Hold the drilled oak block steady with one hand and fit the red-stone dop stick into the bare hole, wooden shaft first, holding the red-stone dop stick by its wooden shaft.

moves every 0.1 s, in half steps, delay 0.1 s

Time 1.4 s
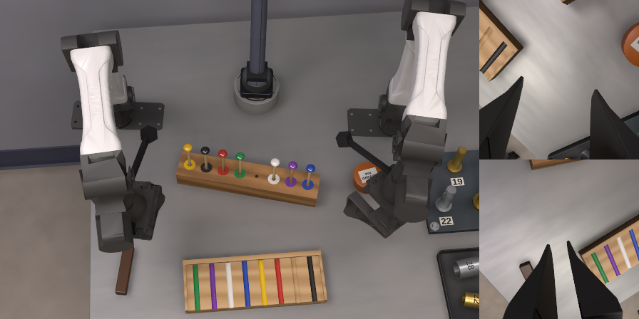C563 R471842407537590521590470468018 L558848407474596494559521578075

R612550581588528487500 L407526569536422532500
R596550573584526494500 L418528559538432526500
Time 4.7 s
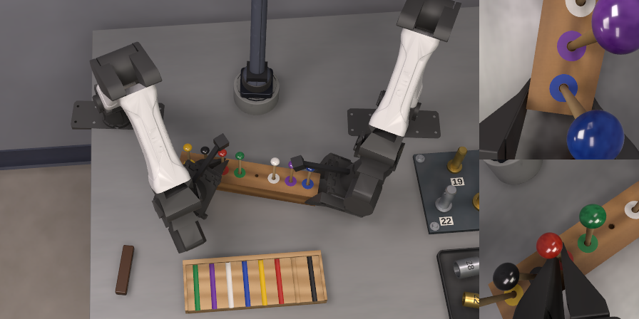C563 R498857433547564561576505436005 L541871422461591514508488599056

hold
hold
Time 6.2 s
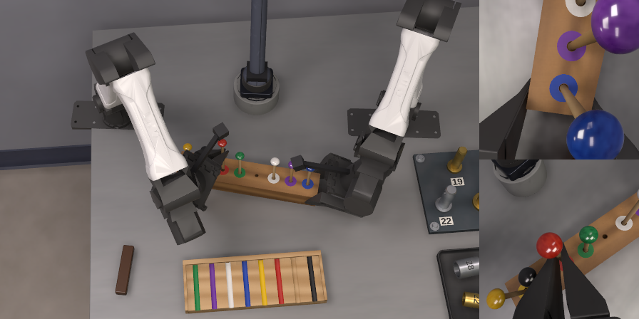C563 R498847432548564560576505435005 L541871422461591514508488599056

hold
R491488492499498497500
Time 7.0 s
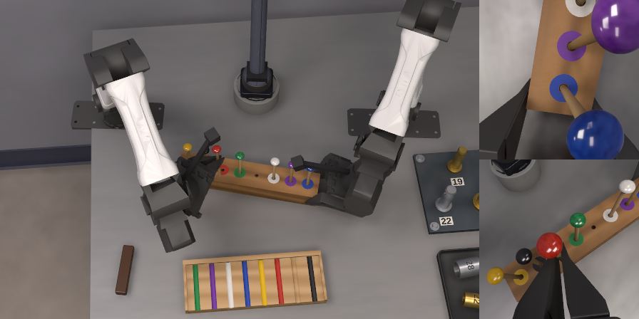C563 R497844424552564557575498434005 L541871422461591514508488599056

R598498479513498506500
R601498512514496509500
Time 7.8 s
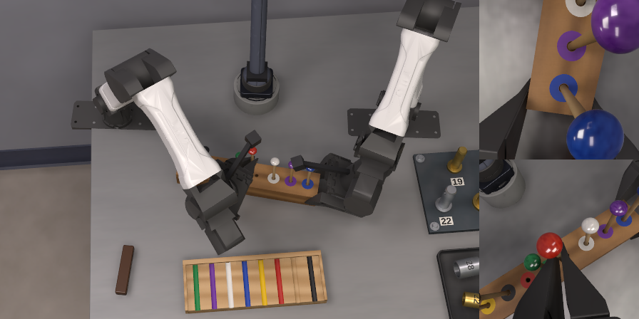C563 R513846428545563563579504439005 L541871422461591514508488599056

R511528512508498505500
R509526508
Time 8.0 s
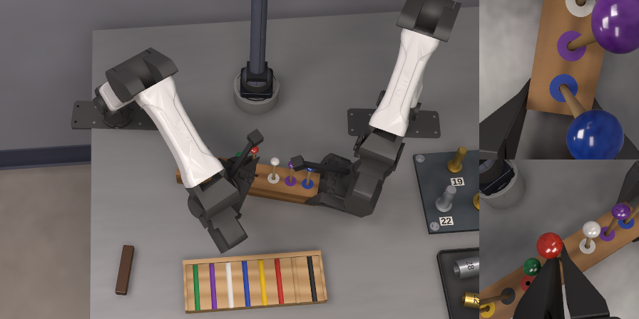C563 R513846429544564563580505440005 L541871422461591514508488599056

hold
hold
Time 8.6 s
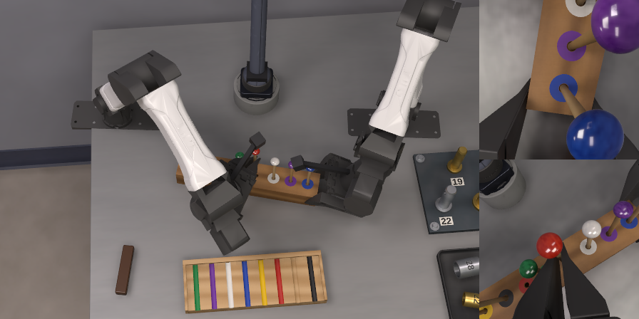C563 R514848429544563564580506440005 L541871422461591514508488599056

R512520510502496501500
R511520509
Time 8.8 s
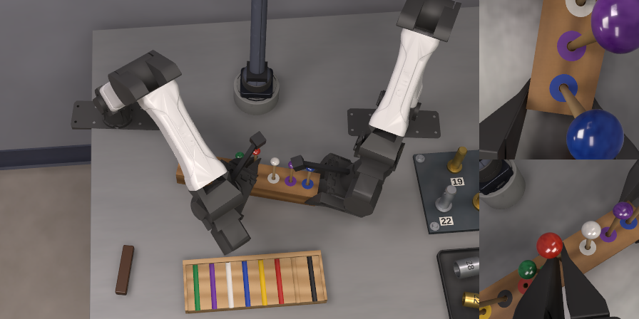C563 R514848429543563564580505440005 L541871422461591514508488599056

R507522507505498503500
R506524506507498504500
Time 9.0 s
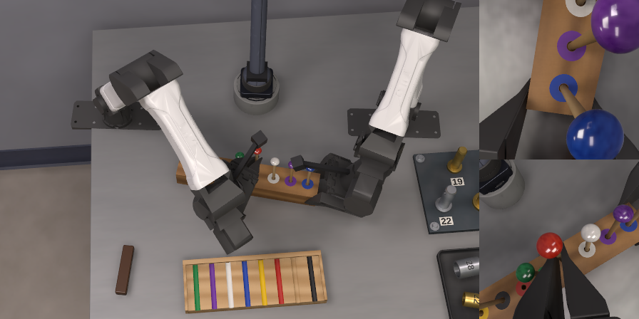C563 R515849430543563564581505441005 L541871422461591514508488599056

R504526505508500505500
R504528505508500505500
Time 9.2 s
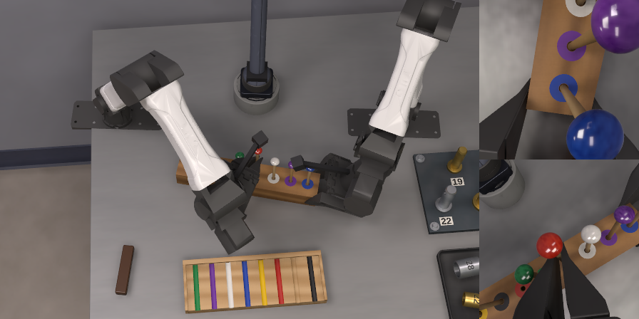C563 R515849430543563565581506441005 L541871422461591514508488599056

R504528505510500506500
R503526507
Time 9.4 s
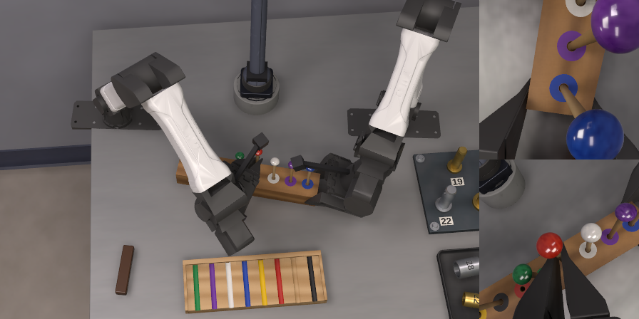C563 R515850430542563565581507441005 L541871422461591514508488599056

hold
hold
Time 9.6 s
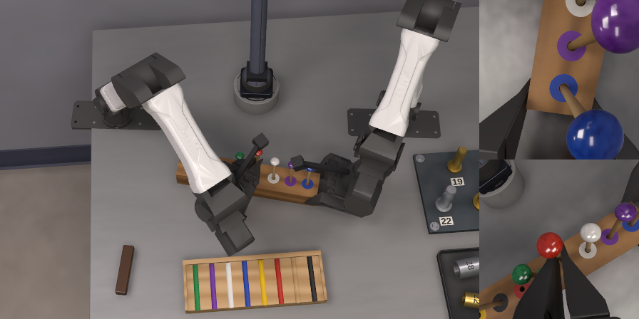C563 R515850430543563565581507441005 L541871422461591514508488599056

R502530501503500502500
R501536498499500497500
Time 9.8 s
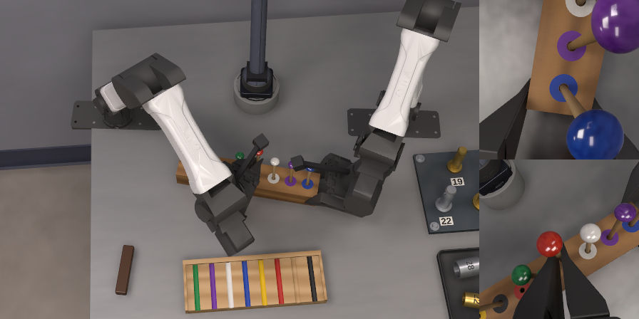C563 R515850430543562566580507441005 L541871422461591514508488599056

R496550495498500499500
R493564493496500502500
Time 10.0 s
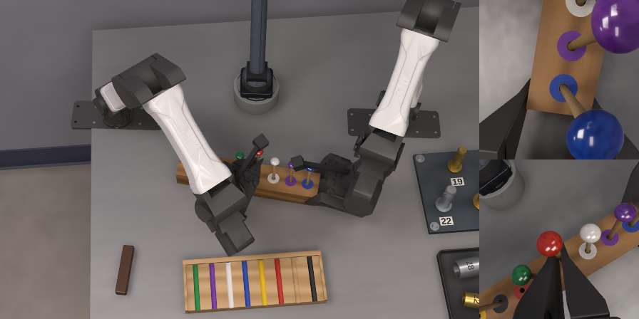C563 R515850430543562566580507441005 L541871422461591514508488599056

R490564494498500503500
R489558498500500504500
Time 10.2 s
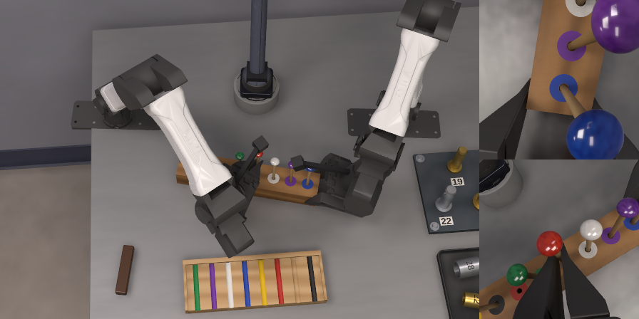C563 R515854430543562565580507441005 L541871422461591514508488599056

R489548498
R488540500501500506500
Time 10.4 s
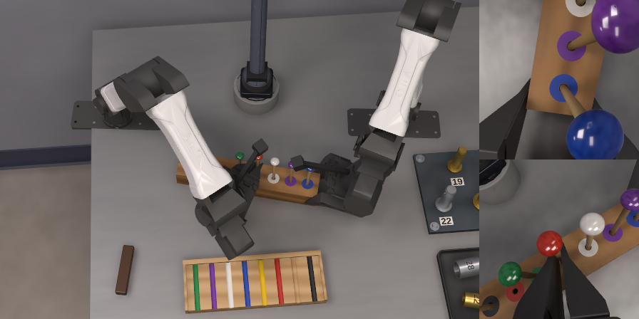C563 R515856430543562565580506441005 L541871422461591514508488599056

R488534500
hold
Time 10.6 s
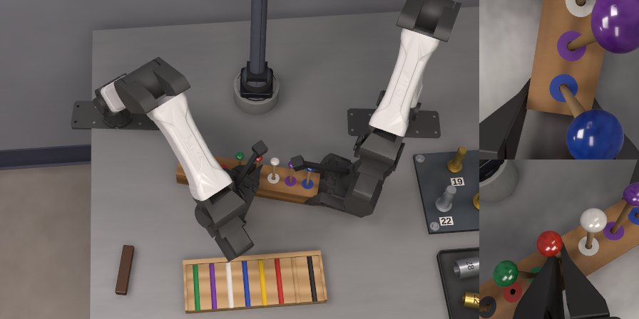C563 R515857430543562565580506440005 L541871422461591514508488599056

hold
hold
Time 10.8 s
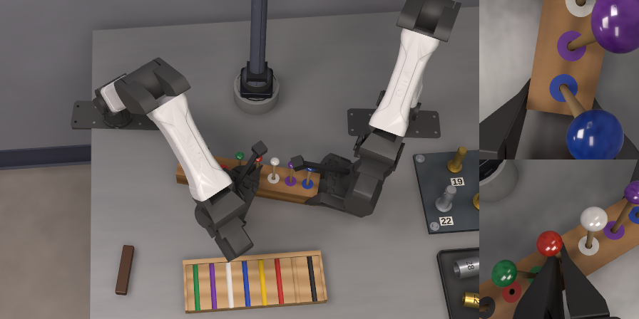C563 R515857430544562565580506440005 L541871422461591514508488599056

R488524500503500507513 L502504501
R490520501 L502502501500500500519
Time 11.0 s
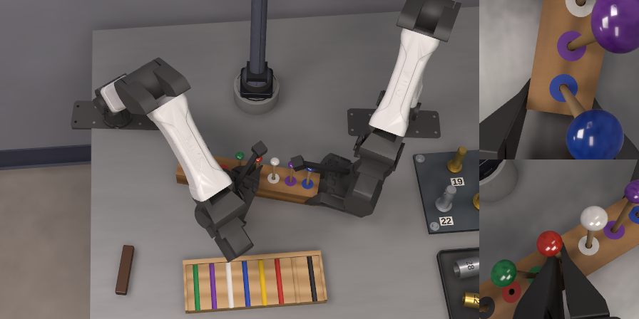C563 R515857430544562565580506440005 L541871422461591514508488599056

R490518501 L502500501
R490516501
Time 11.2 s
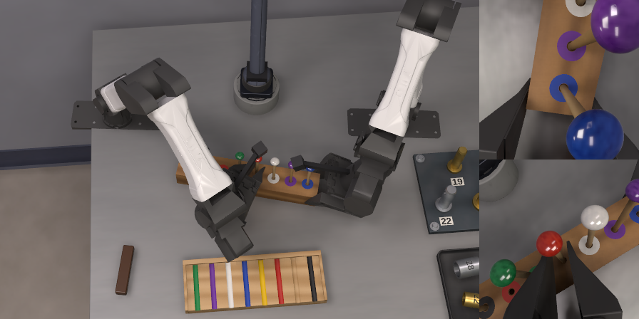C563 R515858430543563565580507440018 L541871422461591514508488599075

hold
R490514501502500504500
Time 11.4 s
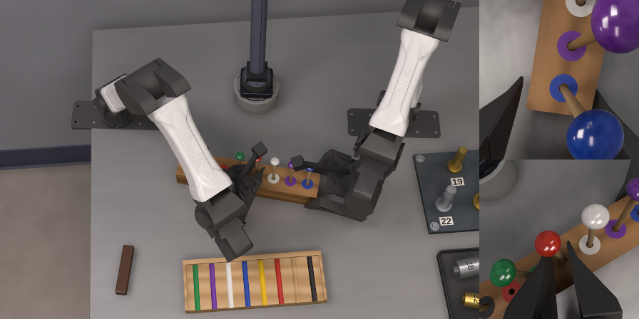C563 R515858430543563565580507440018 L541871422461591514508488599075

R486506496502498504500
R479498489502496504500 L502498504
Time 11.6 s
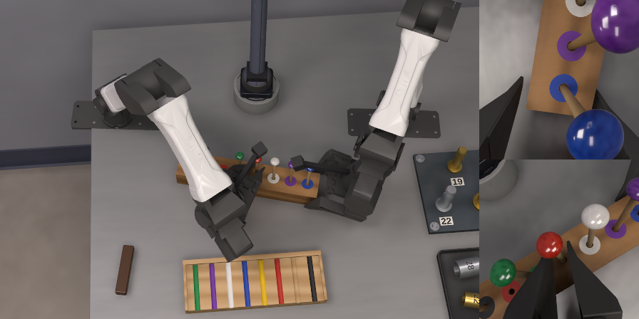C563 R515858430543563565580507440018 L541871422461591514508489599075

R468492475 L511484509502504501500
R459488460503494502500 L522468514502508504500
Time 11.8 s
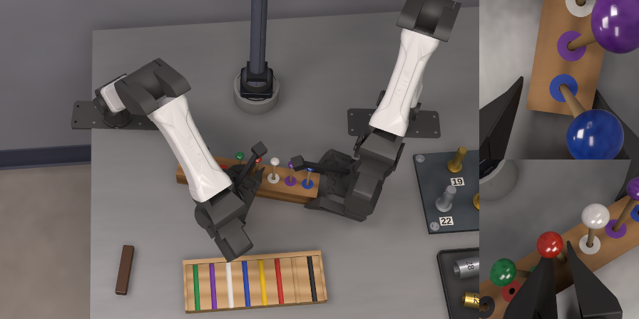C563 R514857430543562565580507441018 L541871422461591514508489599075

R459488438498496496500 L542448520504510505500
R459486427490496489500 L559426519506510506500
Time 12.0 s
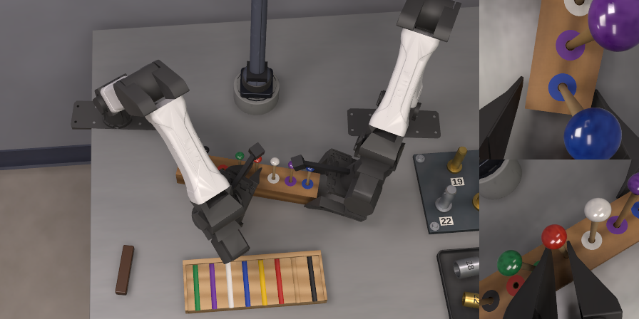C563 R512856427543562565580507441018 L542871423462591515508488599075

R462470426482500479500 L568406508503506507500
R467452432477502473500 L568396498500504507500
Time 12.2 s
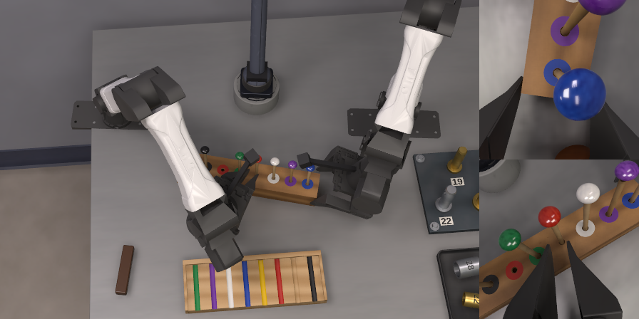C563 R510855422545563564580504440018 L547867422461591515508487599075

R475450446477502473500 L559402490494502506500
R482456460481502478500 L546418484491500504500
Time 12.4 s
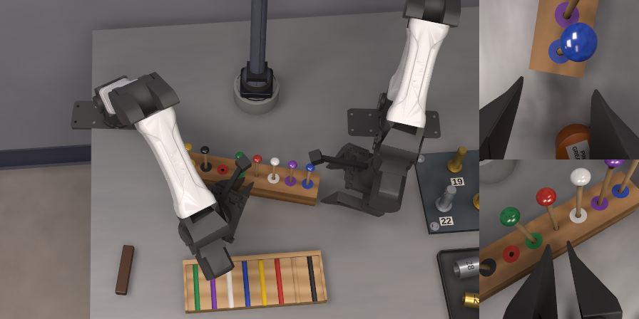C563 R508853417548563560579497439018 L551861421460591513507488599075

L528440489
L515462495
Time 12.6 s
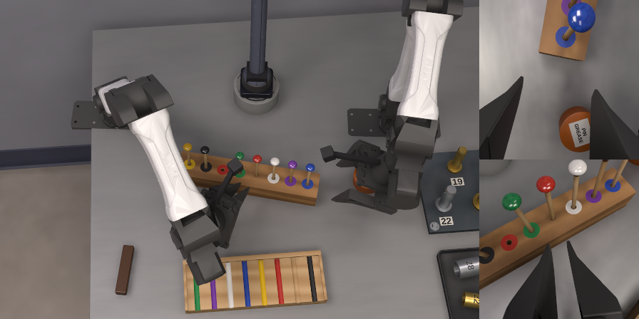C563 R506852414551564558579493439018 L555856419460591511506491599075

R501468491490500489500
hold
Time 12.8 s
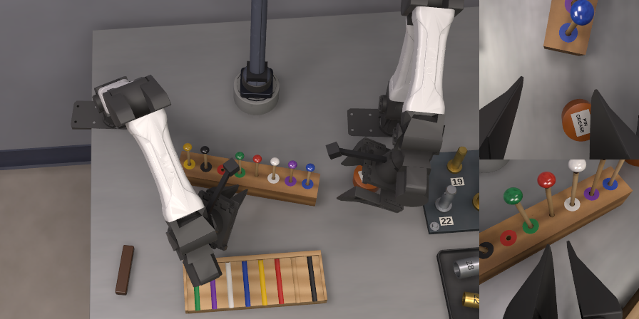C563 R506852414551564558579491440018 L556854419459591510507492599075

hold
hold
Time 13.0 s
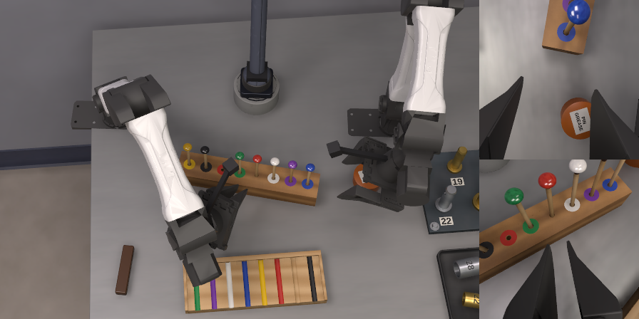C563 R506852414551564558579490440018 L556853419459591511507491599075

hold
hold
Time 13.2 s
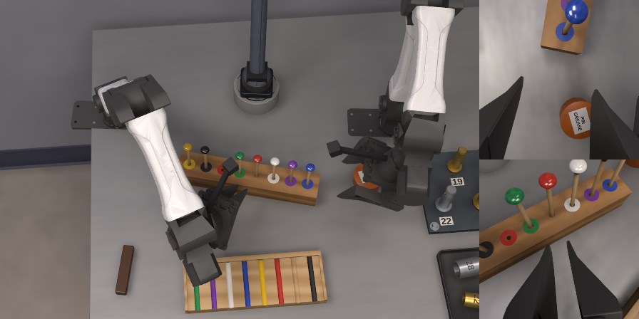C563 R506852414551564558579490440018 L556853419460591512507491599075

hold
hold
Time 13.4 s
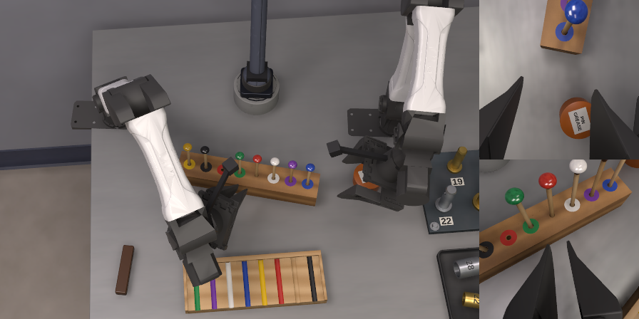C563 R506852414551564557579490440018 L556853419460591512507490599075

hold
hold
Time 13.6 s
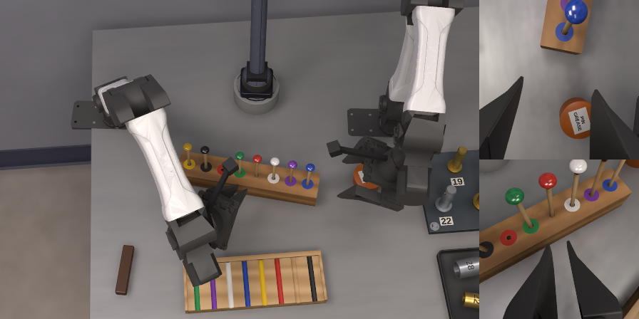C563 R506852414551564557579490440018 L556853419460591512507490599075

hold
hold
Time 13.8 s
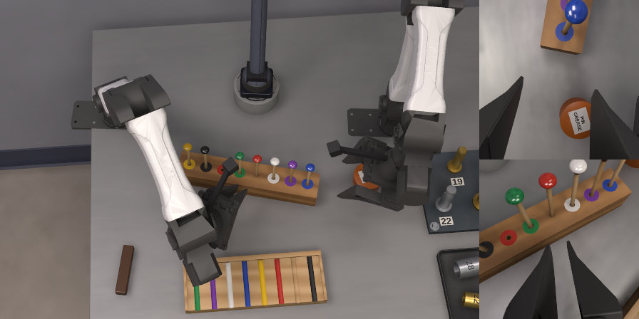C563 R506852414551564557579490440018 L556853419460591512507490599075

done
